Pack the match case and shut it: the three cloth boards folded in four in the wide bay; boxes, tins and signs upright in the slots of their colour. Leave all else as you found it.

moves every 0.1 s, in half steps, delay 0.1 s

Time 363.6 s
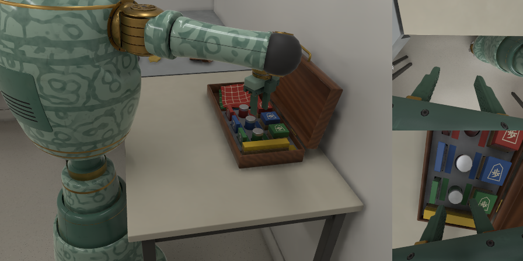C534 R554651500505600504576494564041e545573430 L412638579500600500497500400060e342582595

R499466510498464498500
R500466512496464498495
R500466512497464496500
R500464514497464496496
R498466512496462498500
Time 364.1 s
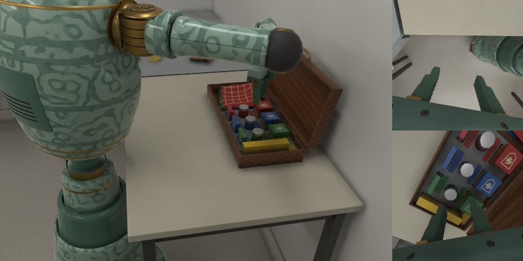C534 R554642503506600504551494586039e545572431 L412638579500600500497500400060e342582595

R498466514496462498500
R500464514496464498500e504484513
R500464514497464496500e504482515
R500464512495462495503
R498466512494464497500
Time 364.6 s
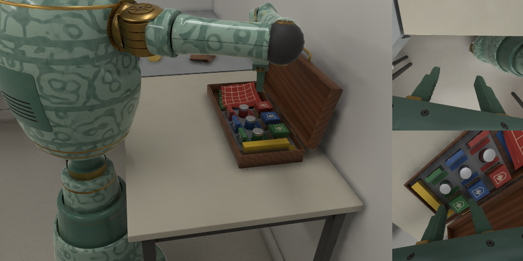C534 R554633507508600503520496598039e546568434 L412638579500600500497500400060e342582595

R500464512496464498495
R500466514496464498500
R502468514497462496500
R506470517495464495500
R510472517492464497500
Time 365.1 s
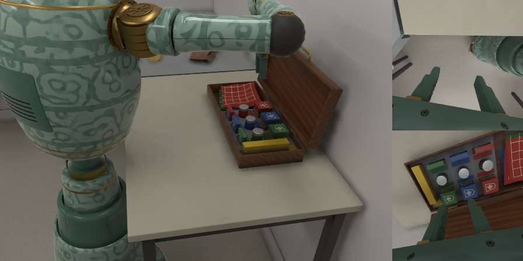C534 R554623511510599501483500599036e547564439 L412638579500600500497500400060e342582595

R514474520488464496500
R516476520489466494500
R516478520489466494497
R516478518489466494500
R516478520489464494500
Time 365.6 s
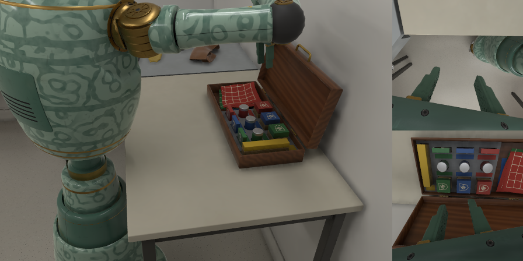C534 R557618516514599496456510589035e548561446 L412638579500600500497500400060e342582595

R516476520488464496500
R516476520488464496500
R518476520491466495500
R518478520491466495500e494472528
R517476522489466494503
